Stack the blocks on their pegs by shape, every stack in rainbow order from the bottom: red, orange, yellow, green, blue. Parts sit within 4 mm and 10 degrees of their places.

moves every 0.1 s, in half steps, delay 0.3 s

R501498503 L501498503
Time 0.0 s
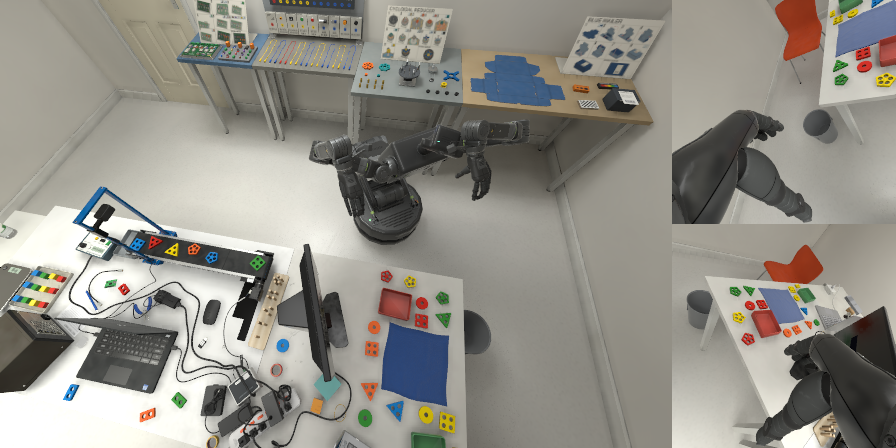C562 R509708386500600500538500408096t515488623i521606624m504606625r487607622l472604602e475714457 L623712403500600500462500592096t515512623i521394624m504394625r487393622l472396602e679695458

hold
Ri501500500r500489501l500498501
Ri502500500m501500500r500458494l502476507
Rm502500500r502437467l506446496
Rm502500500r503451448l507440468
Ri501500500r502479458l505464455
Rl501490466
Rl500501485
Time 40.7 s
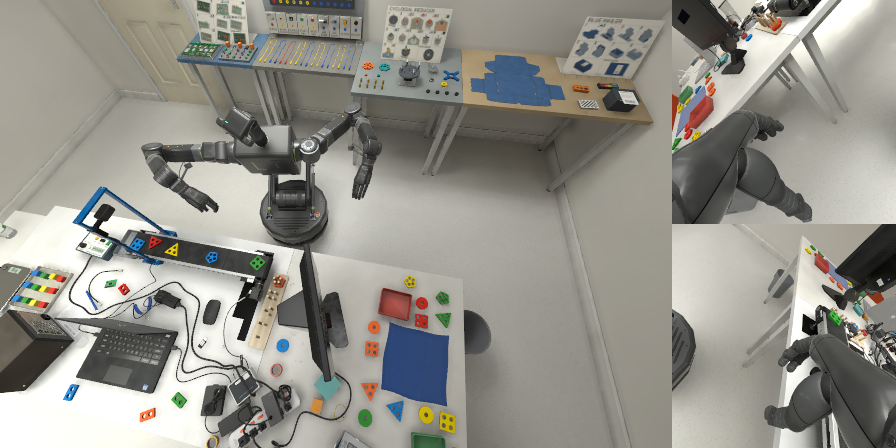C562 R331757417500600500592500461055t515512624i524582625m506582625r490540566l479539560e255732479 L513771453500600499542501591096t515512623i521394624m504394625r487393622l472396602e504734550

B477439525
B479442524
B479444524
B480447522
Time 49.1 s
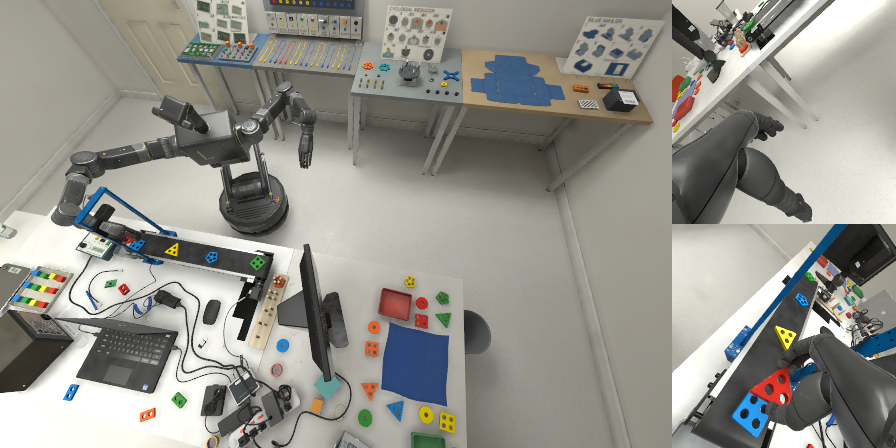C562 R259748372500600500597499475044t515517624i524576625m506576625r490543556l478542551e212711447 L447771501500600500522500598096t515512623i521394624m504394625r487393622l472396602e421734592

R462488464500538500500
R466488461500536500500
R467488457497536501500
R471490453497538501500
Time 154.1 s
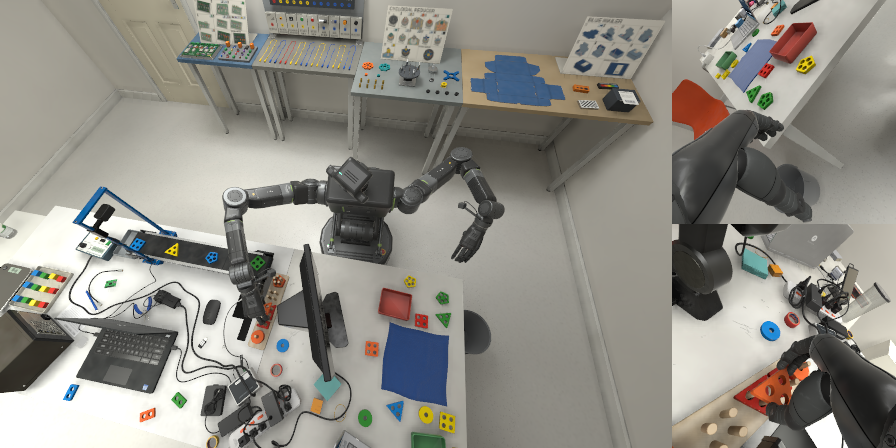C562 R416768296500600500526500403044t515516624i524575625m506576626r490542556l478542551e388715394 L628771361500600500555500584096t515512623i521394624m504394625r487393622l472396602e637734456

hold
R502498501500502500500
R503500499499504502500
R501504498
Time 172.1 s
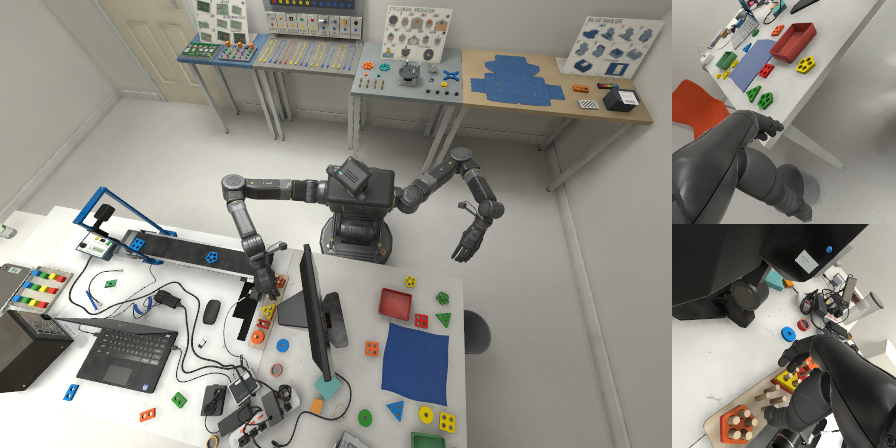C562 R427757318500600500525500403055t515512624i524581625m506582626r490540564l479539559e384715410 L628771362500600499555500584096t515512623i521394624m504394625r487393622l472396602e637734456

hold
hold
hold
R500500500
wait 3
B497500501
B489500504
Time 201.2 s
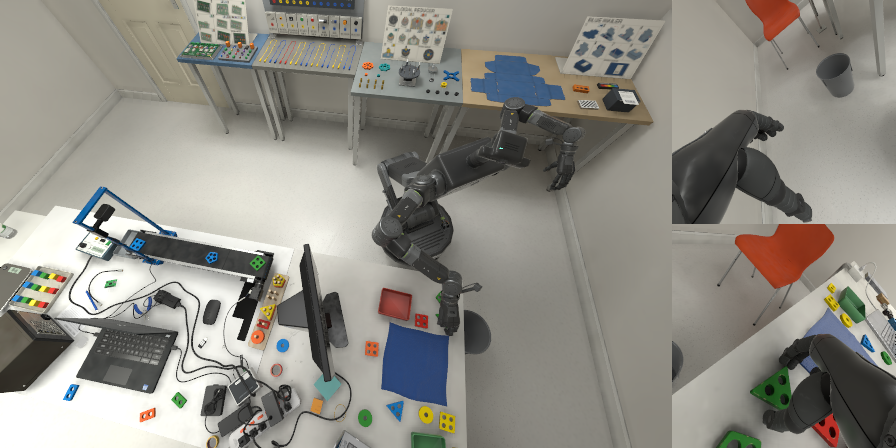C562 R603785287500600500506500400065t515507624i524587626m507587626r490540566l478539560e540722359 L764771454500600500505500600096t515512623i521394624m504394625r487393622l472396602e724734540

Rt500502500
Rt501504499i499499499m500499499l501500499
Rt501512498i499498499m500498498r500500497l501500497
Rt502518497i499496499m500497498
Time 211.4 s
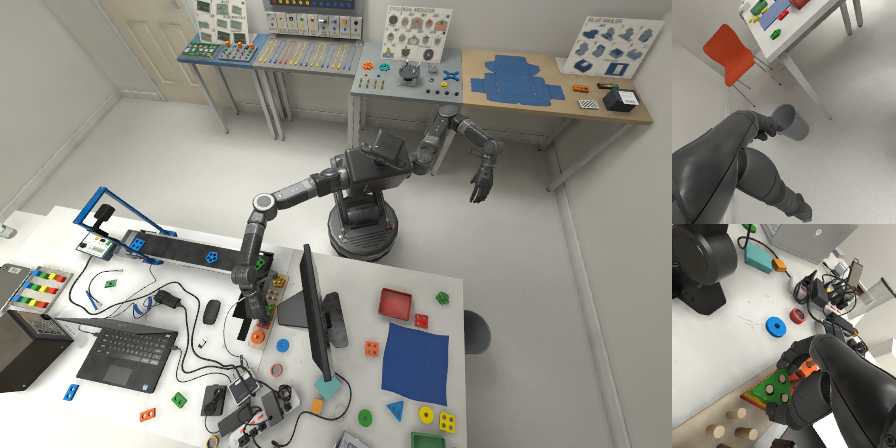C562 R416774295500600500525500403045t515517624i524576625m507576626r490542556l478542551e415729395 L662771438500600500522500598096t515512623i521394624m504394625r487393622l472396602e637733529

hold
hold
Rt501508499i498495499m500496499
Rt500499500i500499500m500499500
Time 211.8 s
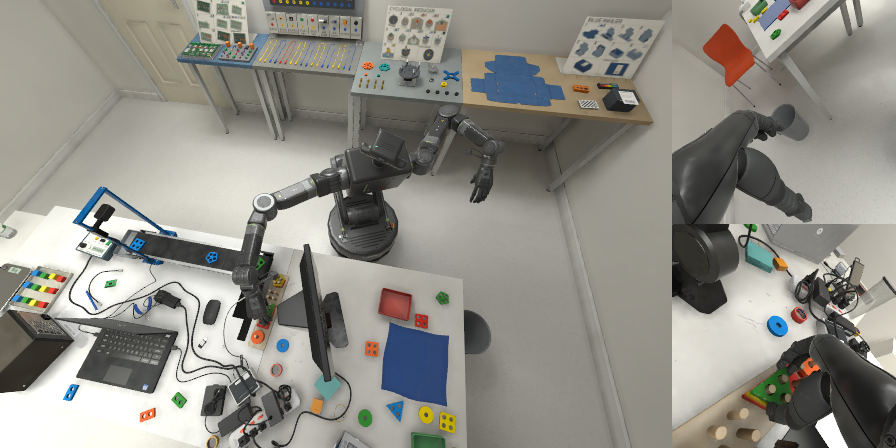C562 R416775295500600500525500403045t515517624i524576625m507576626r490542556l478542551e415729395 L662771438500600500522500598096t515512623i521394624m504394625r487393622l472396602e637733529

Ri500501500m500501500
Rt500499500i500502500m501502500
Rt500499500i500503500m501503500
Rt500498500i499503500m501503500
Rt500497500i499504500m500504500
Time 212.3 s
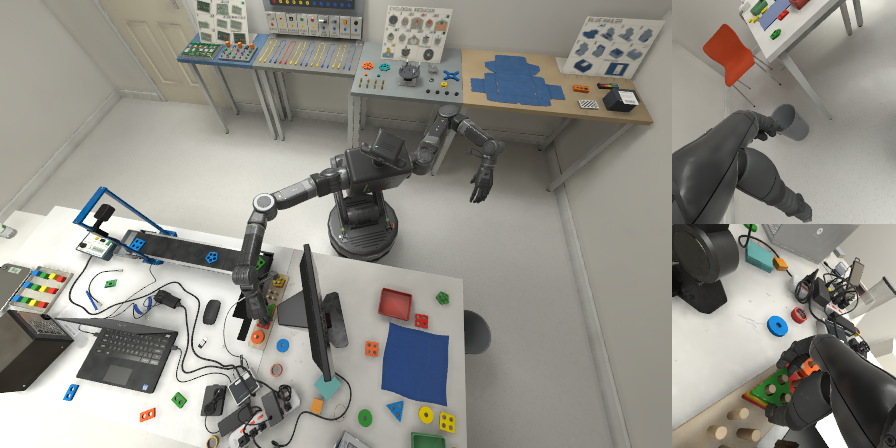C562 R416775295500600500525500403049t515514625i525578625m506578626r490542556l478542551e415729395 L662771438500600500522500598096t515512623i521394624m504394625r487393622l472396602e637733529

R499498502499500502500m500504500
Ri500501500m500502500r500499501l500499501
R502496501r500497503l501498503
Rt500501500i500499500m500499500r500499506l501498505
Rr500499505
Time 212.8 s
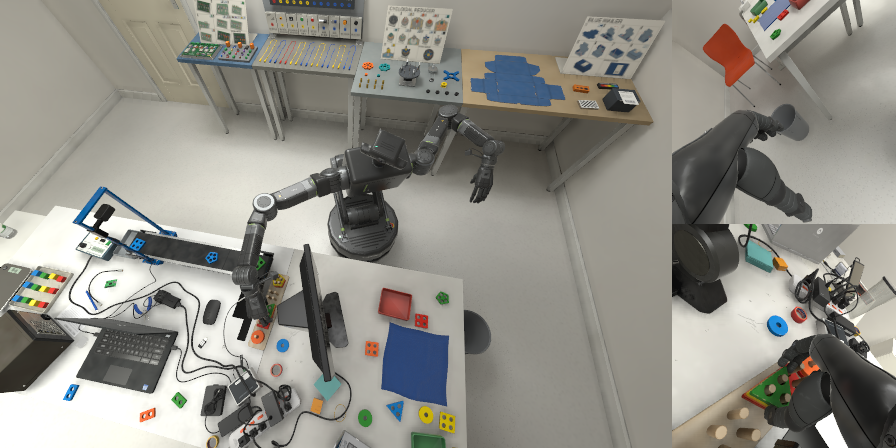C562 R416775295499600500525500403056t515511625i524582625m507582626r490542556l478541551e415729395 L662771438500600500522500598096t515512623i521394624m504394625r487393622l472396602e637733529

hold
Rr500500502l500500502
R499490502r500500502
R499476502r500500502l500500502
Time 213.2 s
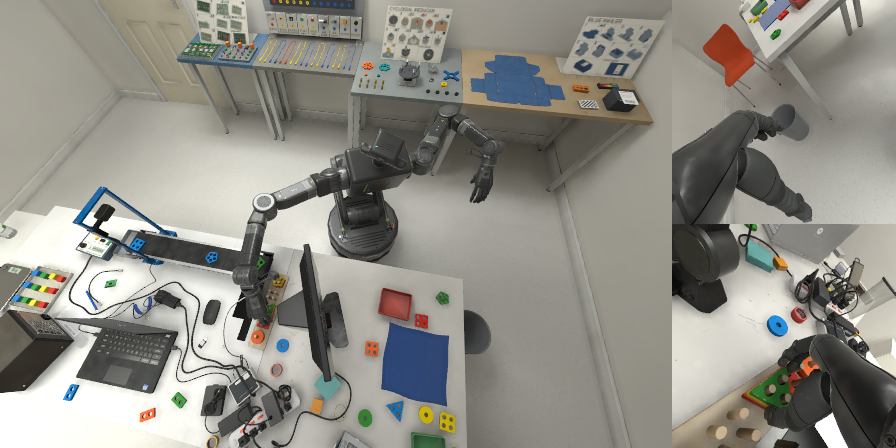C562 R416775295499600500525500403055t515512625i524581626m507582626r490540562l479539556e415729395 L662771438500600500522500598096t515512623i521394624m504394625r487393622l472396602e637733529

R505456504500502500500r500500502l500500502
R514434509500504500500r500500502
R521416517500510500500
R528406523500516500500
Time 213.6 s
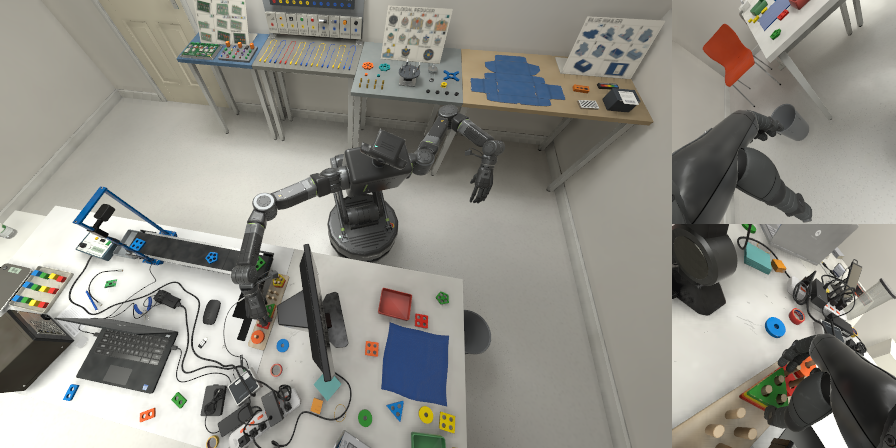C562 R416770296500600500525500403054t515512625i524581626m507582626r490540565l479539559e415728395 L662771438500600500522500598096t515512623i521394624m504394625r487393622l472396602e637733529

R531404527500520500500
R532404529500522500500
R534404528500526500500e503476503
R534404528502528501500e510472497
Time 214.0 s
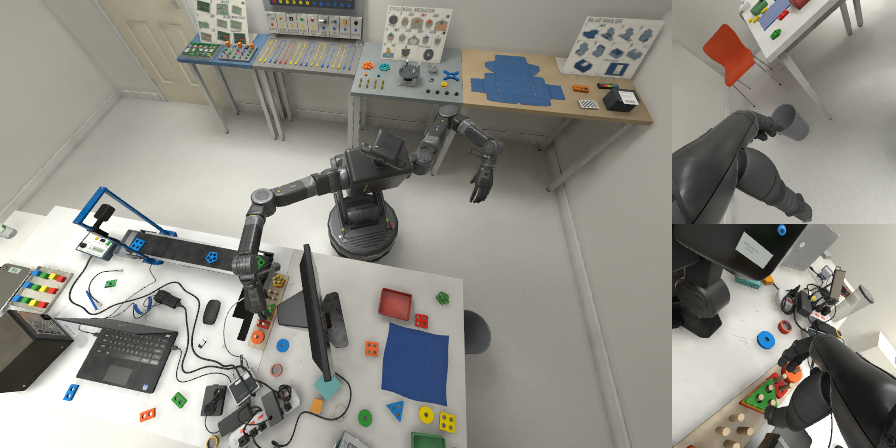C562 R422752300500600499514500401054t515512625i524581626m507582626r490540566l478539559e414723399 L662771438500600500522500598096t515512623i521394624m504394625r487393622l472396602e637733529

R534406528502528501500
R534406528500528500500
R534404528500530500500
R534402528503530499500
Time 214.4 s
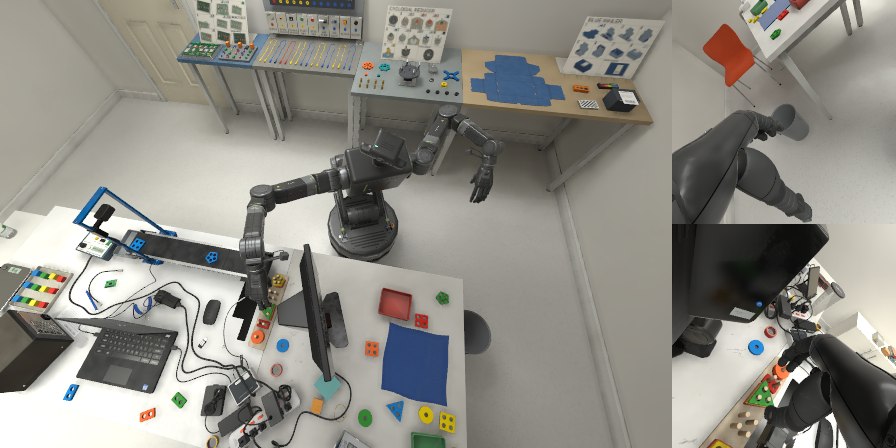C562 R429732306499600500494500400054t515512625i524581626m507582626r490540566l478539559e416717399 L662771438500600500522500598096t515512623i521394624m504394625r487393622l472396602e637734529

R534404528502528501500
R536406529500528500500
R534406528500528500500
R534406528500524500500e547442488
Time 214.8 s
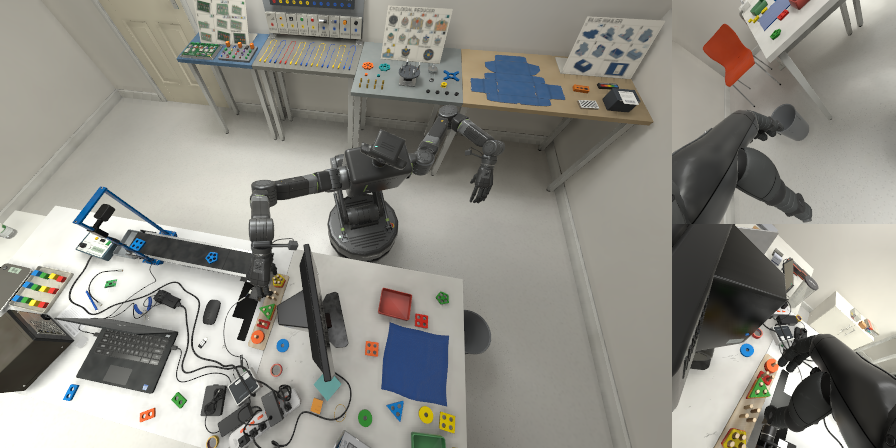C562 R436711312500600500472500404054t515512625i524581626m507582626r490540566l478539559e421705398 L663771438500600500522500598096t515512623i521394624m504394625r487393622l472396602e637734529

R534408528500522500500
R531418527502518501500
R526430523502514501500
R520446516500508500500
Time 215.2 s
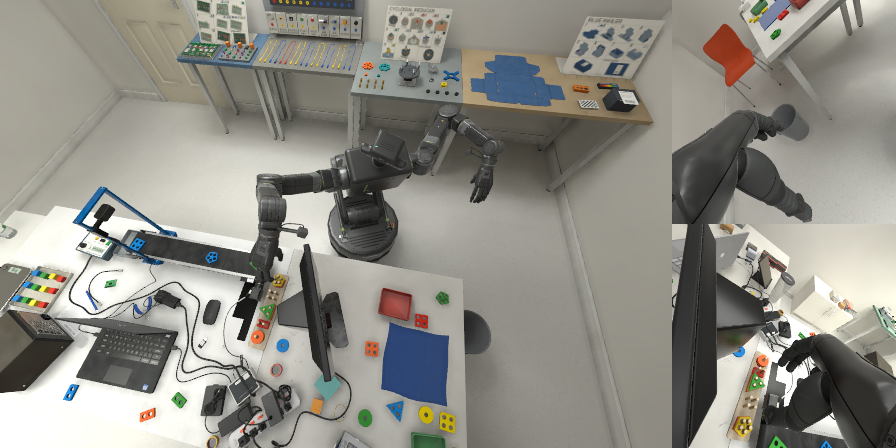C562 R443692318500600499455500411054t515512625i524581626m507582626r490540566l478539559e431692396 L663771438500600500522500598096t515512623i521394624m504394625r487393622l472396602e637734529

R511468511500504500500
R502486505
hold
hold
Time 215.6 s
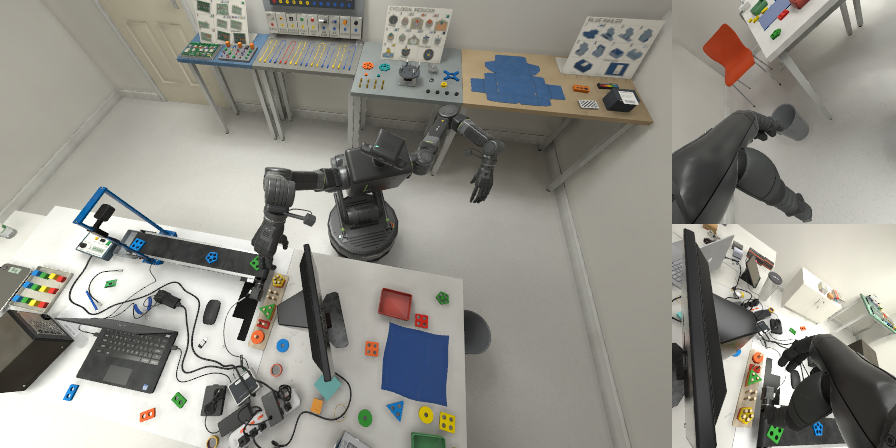C562 R448680321500600500448500414054t515512625i524581626m507582626r490540566l478539559e439684396 L663771438500600500522500598096t515512623i521394624m504394625r487393622l472396602e637733529

hold
hold
hold
R498500499
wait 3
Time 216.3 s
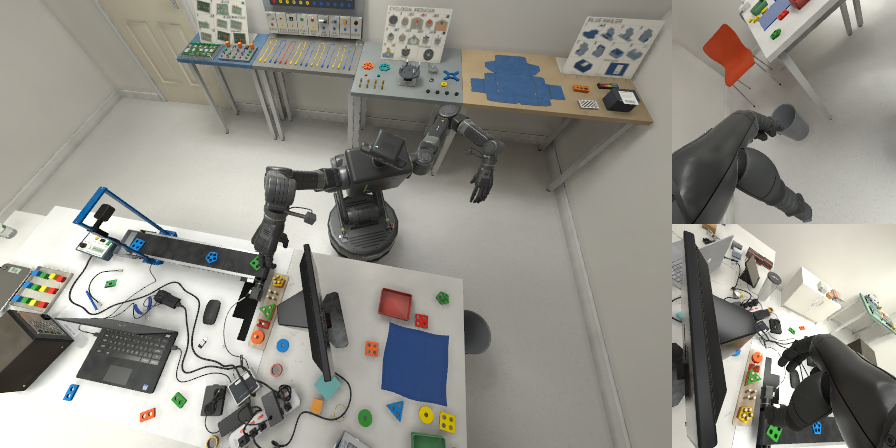C562 R448680321500600500448500414054t515512625i524581626m507582626r490540566l478539559e440684396 L663771438500600500522500598096t515512623i521394624m504394625r487393622l472396602e637734529

B502501501
B508505505
B516511511
B525517516
B533523521
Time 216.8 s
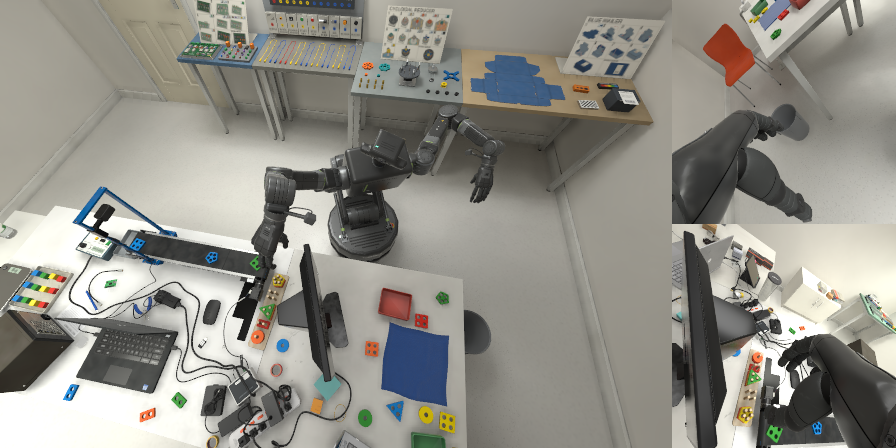C562 R449680320500600500449500414054t515512625i524581626m507582626r490540566l478539559e441684394 L663770438501600499522501598096t515512623i521394624m504394625r487393622l472396602e638734529

B539527525
B544531529
B549535532
B554538535
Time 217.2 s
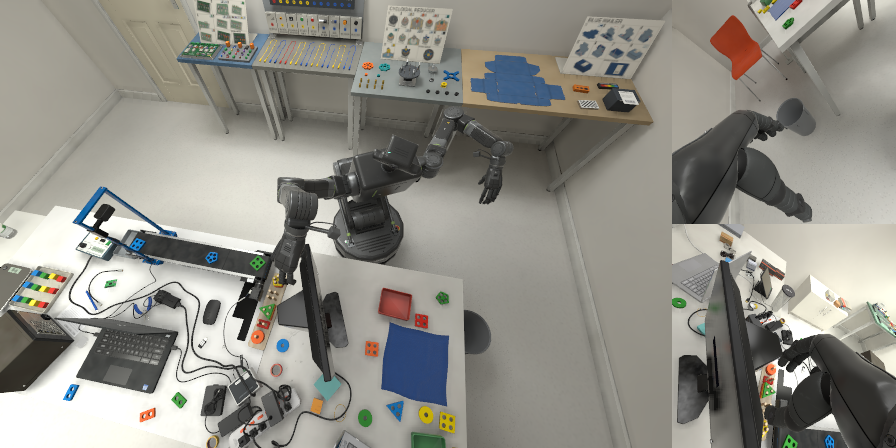C562 R471680304500600500454500411054t515512625i524581626m507582626r490540566l478539559e458684378 L678771435500600500516500599096t515512623i521394624m504394625r487393622l472396602e647734524

R507500498 B555539536
B556540538
B555540537
B553538535
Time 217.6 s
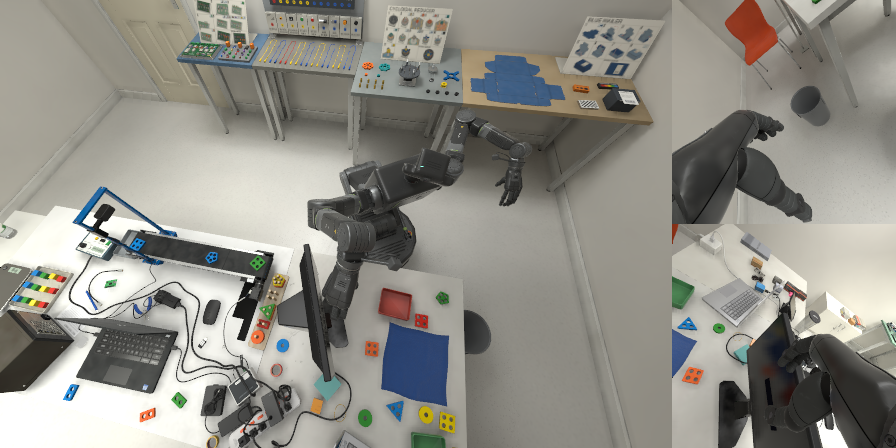C562 R509680280500600500463500407054t515512625i524581626m507582626r490540566l478539559e488684353 L701771431500600500506500600096t515512623i521394624m504394625r487393622l472396602e661734517

B550536533
B546533531
B540528526
B534523522
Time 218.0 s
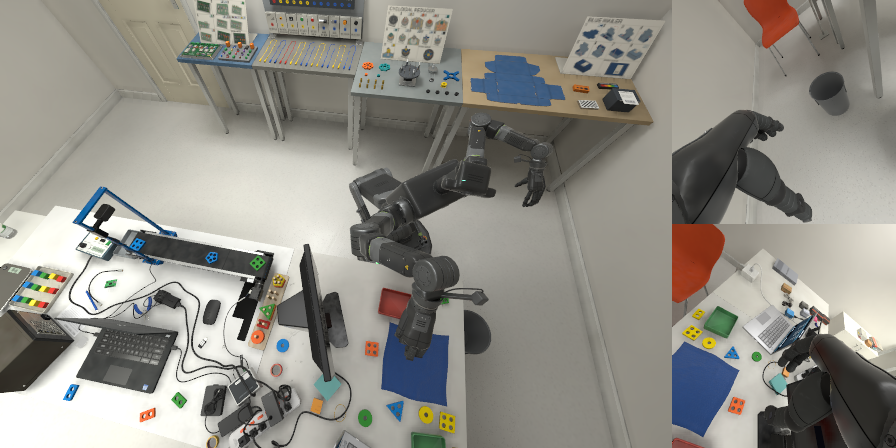C562 R556680258500600500475500403054t515512625i524581626m507582626r490540566l478539559e523684330 L729771431500600500494500600096t515512623i521394624m504394625r487393622l472396602e677734512

B527518517
B519513512
B510507506
hold
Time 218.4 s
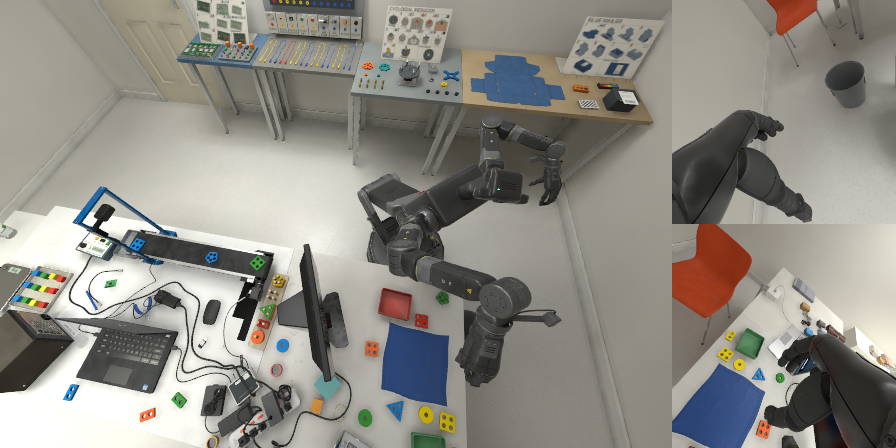C562 R580680249500600500480500402054t515512625i524581626m507582626r490540566l478539559e546684317 L743771432500600500488500599096t515512623i521394624m504394625r487393622l472396602e688734509

hold
hold
hold
hold
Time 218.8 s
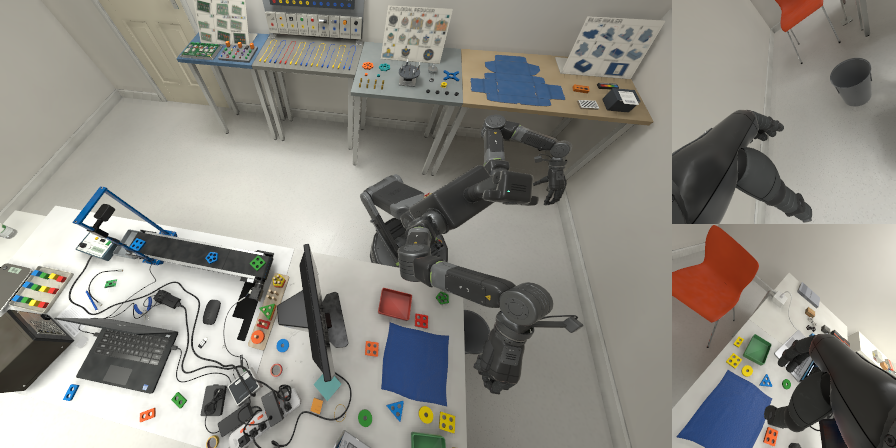C562 R584680248500600500481500402054t515512625i524581626m507582626r490540566l478539559e550684315 L745771432500600499487501599096t515512623i521394624m504394625r487393622l472396602e689734509

hold
hold
hold
R495522490500504500500t500495500i500505500m500505500
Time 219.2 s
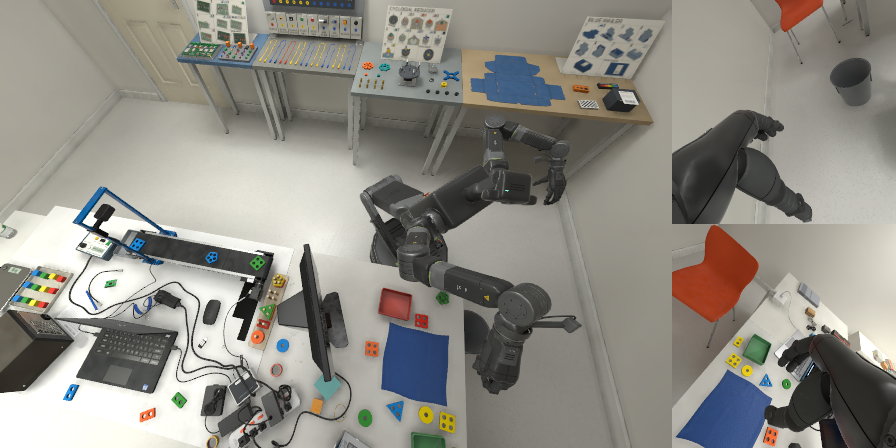C562 R584680248500600500481500402054t515512625i524581626m507582626r490540566l478539559e551684315 L745771432500600500487500599096t515512623i521394624m504394625r487393622l472396602e690734509

R491548477500508500500
R486574465500512500500
R482588457498518499500t500498500
R483598455501522498500
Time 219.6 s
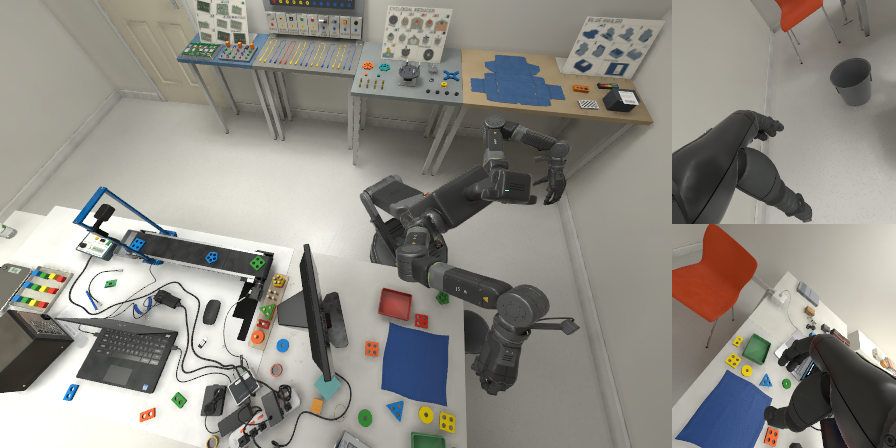C562 R584685246500600500478500402062t515509625i524585626m507585626r490540566l478539559e548687314 L745771432500600500487500599096t515512623i521394624m504394625r487393622l472396602e690734509

R482598457501524498500
R482598457500526500500
R483598455500530500500
R485596456500530500500e500538477
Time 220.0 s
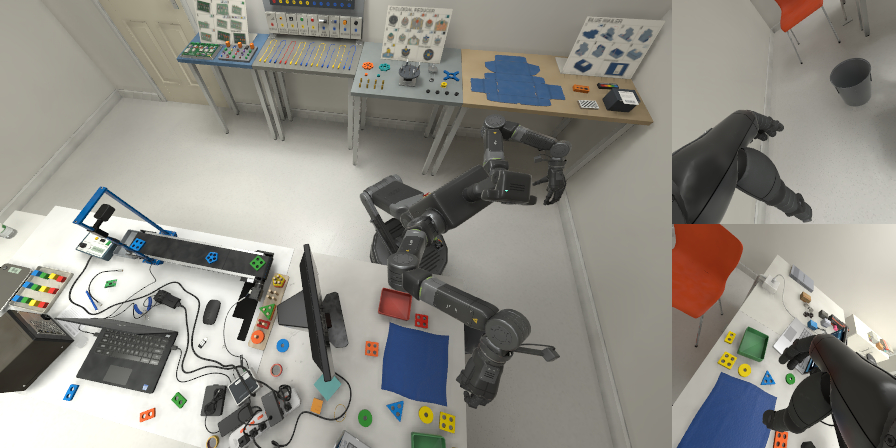C562 R580705236500600500464500407064t515507625i524586626m507587626r490540566l478539559e543696310 L745771432500600500487500599096t515512623i521394624m504394625r487393622l472396602e690734509

R484596458500530500500
R484598458500530500500
R482596457498530499500
R484596458497530501500
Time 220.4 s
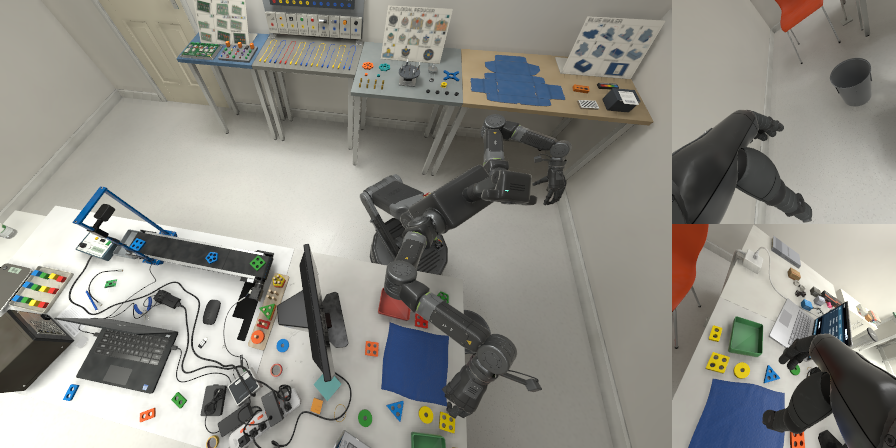C562 R577727226500600501444501417065t515507625i524586626m507587626r490540566l478539559e542703305 L745771432500600500487500599096t515512623i521394624m504394625r487393622l472396602e690734509

R484596458499528502500
R484596458500526500500
R483596459500524500500
R484590462498520499500
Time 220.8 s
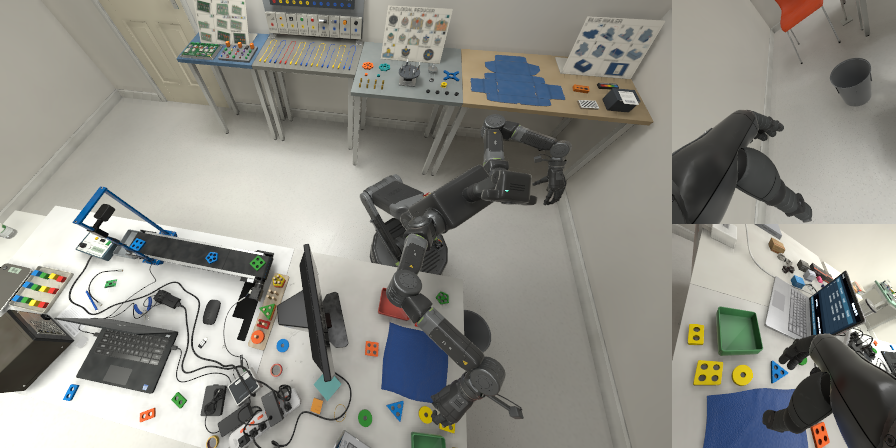C562 R573748217500600500427500431065t515507625i524586626m507587626r490540566l478539559e547709299 L745771432500600500487500599096t515512623i521394624m504394625r487393622l472396602e690733509

R488578465498516499500
R490560475498512499500
R494540483
R495520492500504500500
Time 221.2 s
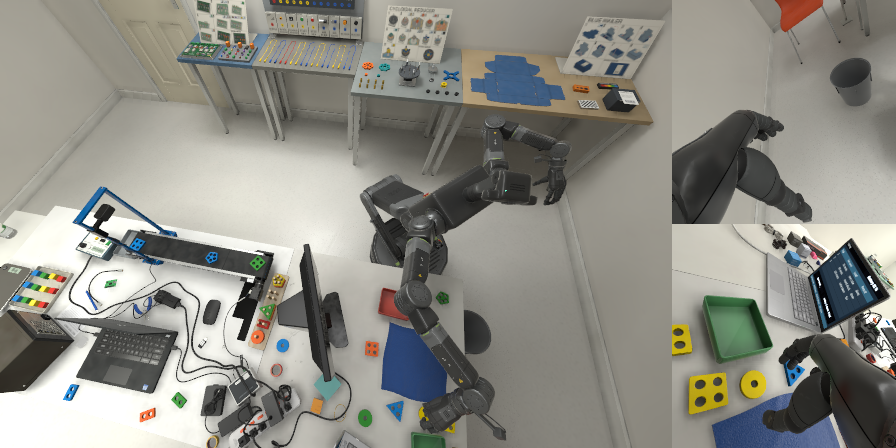C562 R570768208500600500417501444065t515507625i524586626m507587626r490540566l478539559e555717294 L745771432500600500487500599096t515512623i521394624m504394625r487393622l472396602e690733509

R498506499500502500500
hold
hold
hold
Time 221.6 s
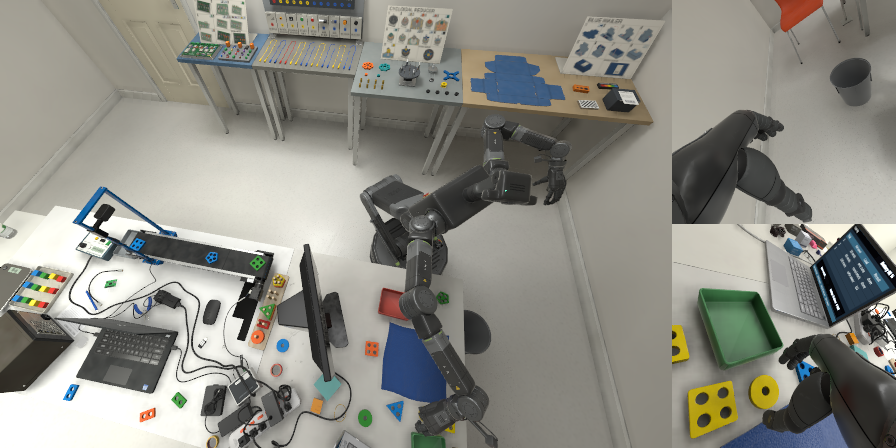C562 R569774205500600500415501447065t515507625i524586626m507587626r490540566l478539559e558720292 L745771432500600500487500599096t515512623i521394624m504394625r487393622l472396602e690734509

hold
R499496502
hold
hold
R499496502
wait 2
R499512502
R500528500
R500540500
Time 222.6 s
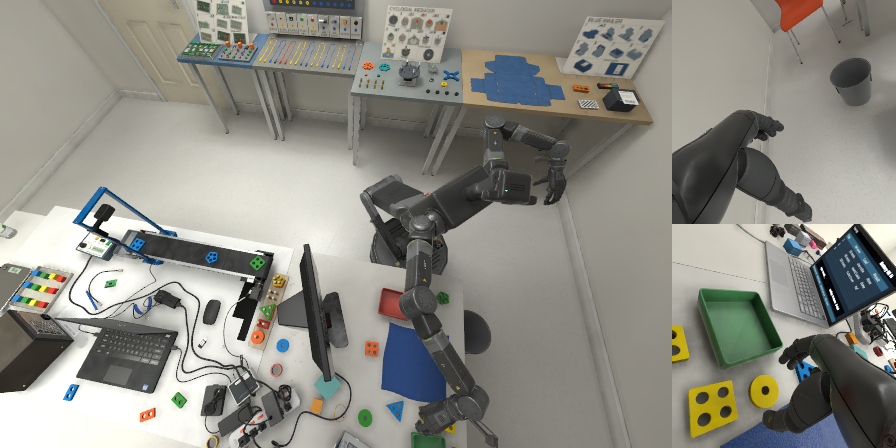C562 R569774206500600500416500447065t515507625i524586626m507587626r490540566l478539559e558720292 L745771432500600500487500599096t515512623i521394624m504394625r487393622l472396602e690733509

R499536502
R499528502
R499520502
R499512502
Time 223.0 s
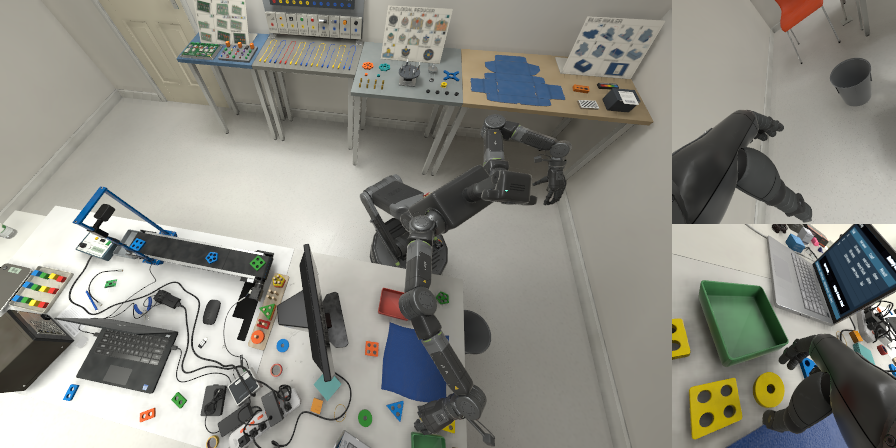C562 R569781205500600500416500446065t515507625i524586626m507587626r490540566l478539559e558723291 L745771432500600500487500599096t515512623i521394624m504394625r487393622l472396602e690733509

R499506502
hold
hold
Rt500505500i500495500m500494500
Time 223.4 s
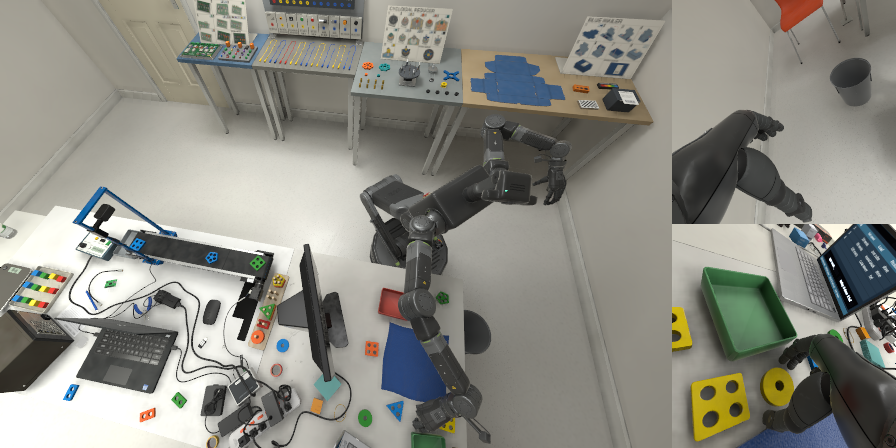C562 R569785206500600500416500446065t515507625i524586626m507587626r490540566l478539559e558724291 L745771432500600500487500599096t515512623i521394624m504394625r487393622l472396602e690733509

R499500502499500502500t500511500i500489500m500488500
Rt500511500i500488500m500488500
R499498502t500510500i500494500m500494500
Rt500499500i500499500
